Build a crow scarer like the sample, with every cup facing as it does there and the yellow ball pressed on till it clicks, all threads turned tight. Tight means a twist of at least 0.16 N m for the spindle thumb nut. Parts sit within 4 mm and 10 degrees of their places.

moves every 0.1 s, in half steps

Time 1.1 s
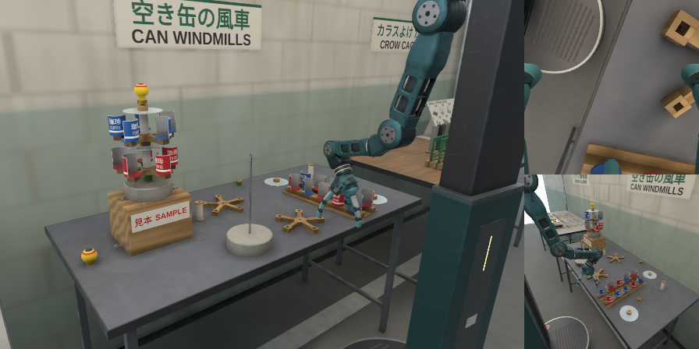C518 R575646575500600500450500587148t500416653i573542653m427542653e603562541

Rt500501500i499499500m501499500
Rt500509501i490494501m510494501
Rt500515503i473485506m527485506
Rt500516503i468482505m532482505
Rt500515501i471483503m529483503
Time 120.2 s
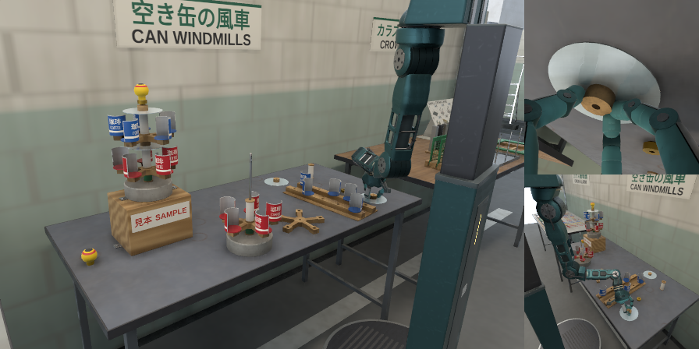C518 R623653650506587548401501511018t500460655i506503651m495503650e611593560

R488430497496496502500
R476418491494488500500
R453408484490476499500
R435402475486466501500
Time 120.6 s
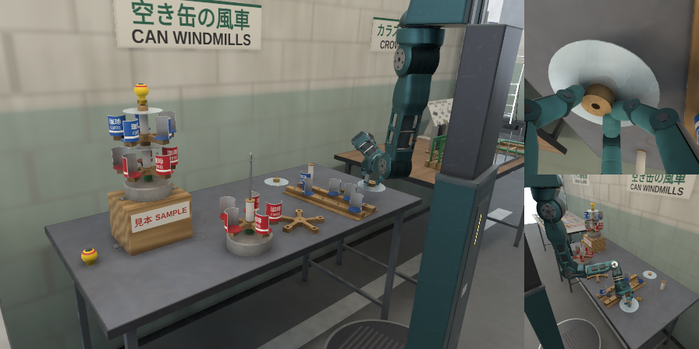C518 R617637648501589545400501502017t500460655i505503650m496502650e611593558

R420404466484458503500
R412414461484452505500
R403424455484444505500
R397428449486438505500
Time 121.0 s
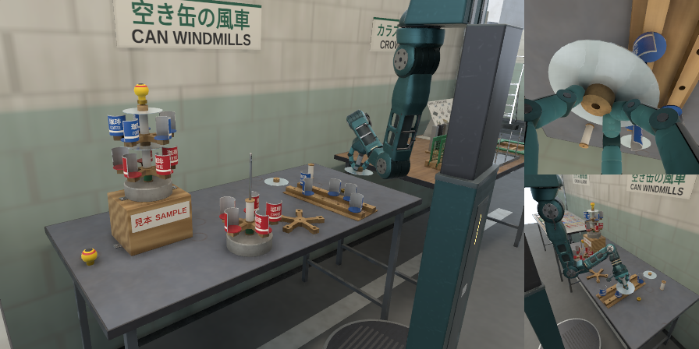C518 R599618640486594532405497468017t500460655i505503650m496502650e610593559

R395434446488432505500
R393440442492428506500
R393444438494424506500
R392444436496424508500
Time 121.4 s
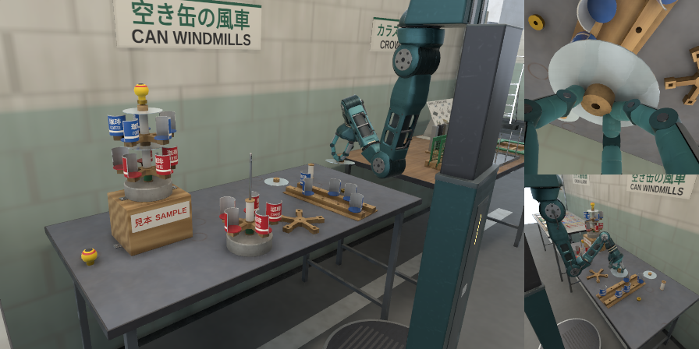C518 R576605627471594515433491426017t500460655i505503650m496502650e606592562

R394448434498424508500
R392450432503424510500
R392450430505424512500
R394452426505426512500
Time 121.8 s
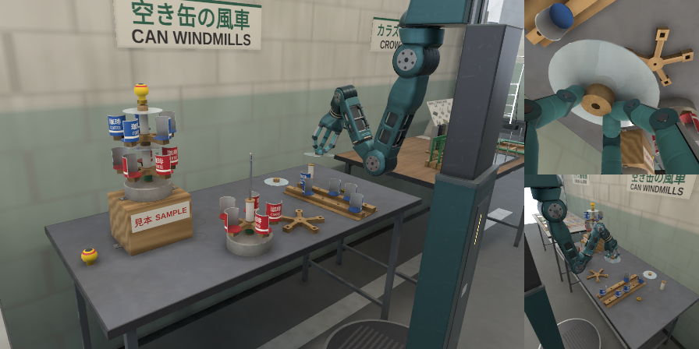C518 R554594612462593498481491402017t500460655i505503650m496502650e600591565

R396452423503430512500
R398454421503434514500
R397454417501440514500
R399454415501446514500
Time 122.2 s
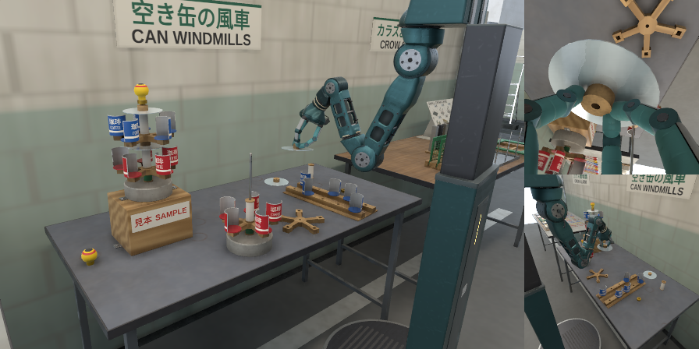C518 R533584594460590482530494405017t500460655i505503650m496502650e589588568

R401456413497452512500
R403458409495456512500
R405458407493460510500
R405460405492464508500
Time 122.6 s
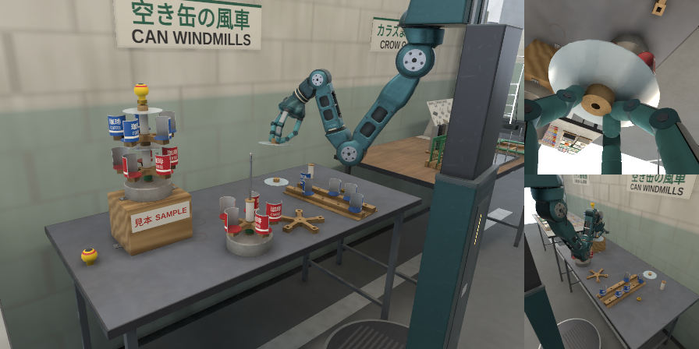C518 R513575575462586467559495420017t500460655i505503650m496502650e575582567

R405462401494466504500
R408464399496470502500
R412470399498472502500
R414474398500474502500
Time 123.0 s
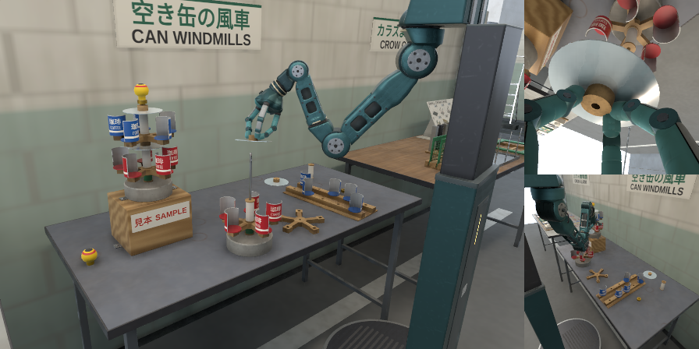C518 R494568554469585457576495435017t500460655i505503650m496502650e560574561

R417480400506476502500
R423484406508478504500
R442490427508484504500
R463494454506492504500
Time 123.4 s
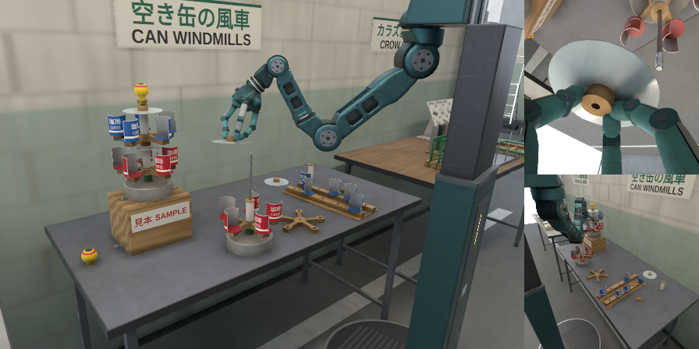C518 R480565535476587457586498449017t500460655i505503650m496502650e550566551

R483496479
R494498494500500502500
hold
hold
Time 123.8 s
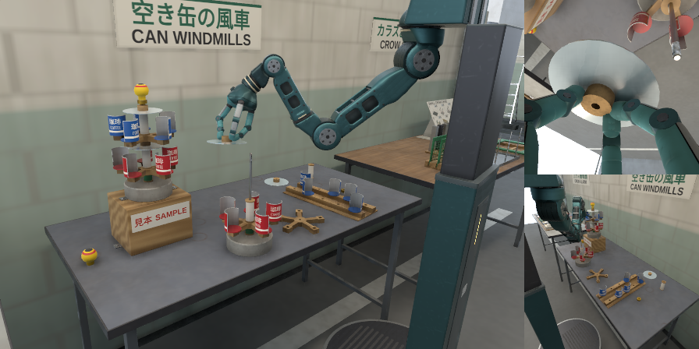C518 R477564533475587458586500450017t500460655i505503650m496502650e549565549

R500500500
hold
R516502505504500500500
R541508514512500497500
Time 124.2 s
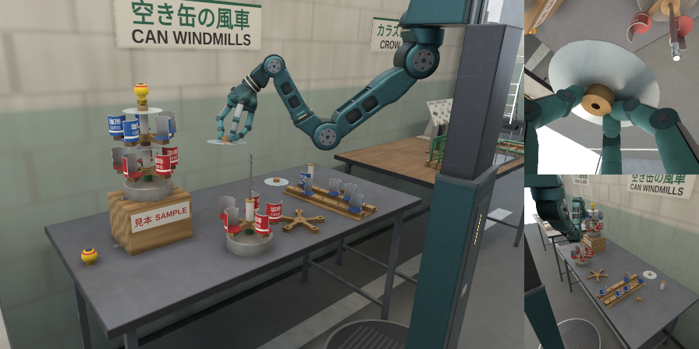C518 R478565533475588459586501450017t500460655i505503650m496502650e550565549

R561514519516498497500
R569518520518498497500
R563522519514500497500
R549528515
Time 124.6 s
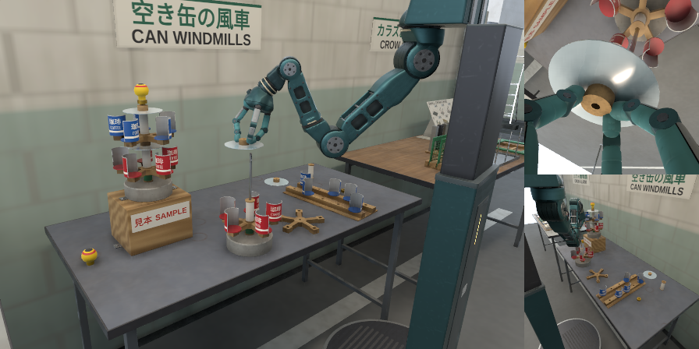C518 R491568537477592469587505450017t500460655i505503650m496502650e556571548

R529526510
R512514505
hold
hold
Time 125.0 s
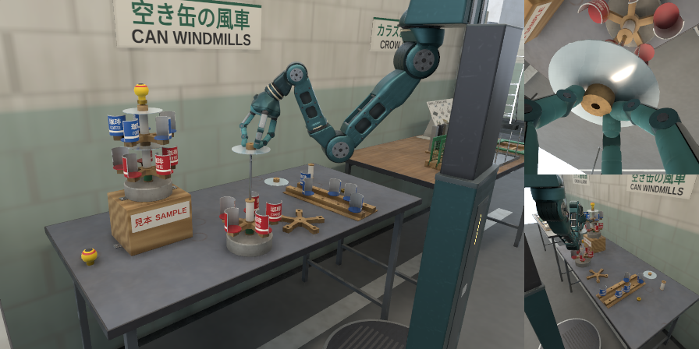C518 R495572539477592470586505450017t500460655i505503650m496502650e560575548

hold
R498508500502500500500
R498518500
R500522500
